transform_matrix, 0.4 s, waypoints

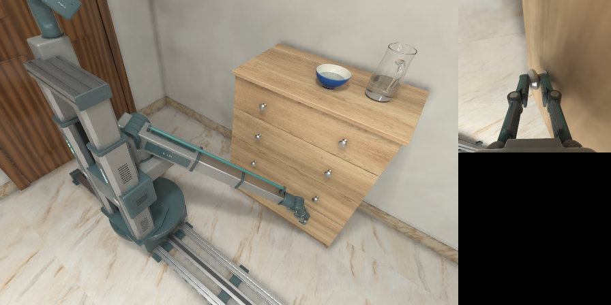R 520 -778 101, 34 -26 -90, 94 2 35, 18. Base. Camera -396 -858 1436, 57 41 -71, 61 -79 4
matrix: 0.076 0.938 0.338 0.520 0.966 0.016 -0.259 -0.778 -0.249 0.346 -0.905 0.101; gripper: 0.018
base: 0.000 0.000 0.000

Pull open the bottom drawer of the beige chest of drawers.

matrix: 0.087 0.939 0.331 0.360 0.966 0.002 -0.260 -0.777 -0.245 0.343 -0.907 0.099; gripper: 0.000
base: 0.000 0.000 -0.001
